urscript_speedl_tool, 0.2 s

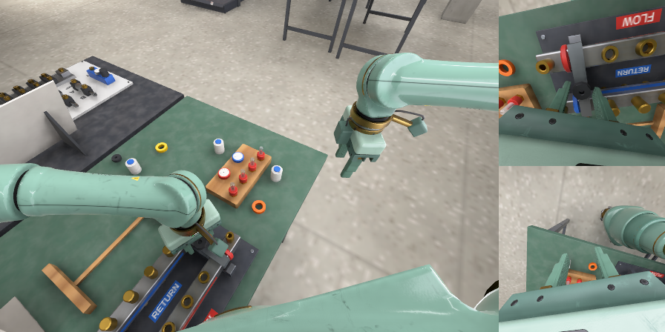R 218 408 323, -1 100 1, -3 1 -100, 48. L -116 529 181, 0 100 0, -81 0 -58, 42. Base. Camera 629, 0 79 61, 100 0 0

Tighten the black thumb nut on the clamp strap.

speedl(in_tool([0.000, 0.000, 0.000, 0.00, 0.00, 0.00]), a=5) # right
rq_move(144) # right
speedl(in_tool([0.000, 0.000, -0.002, -0.01, 0.00, -0.61]), a=5) # left
rq_move(158) # left
set_base([0.000, 0.000, 0.00])
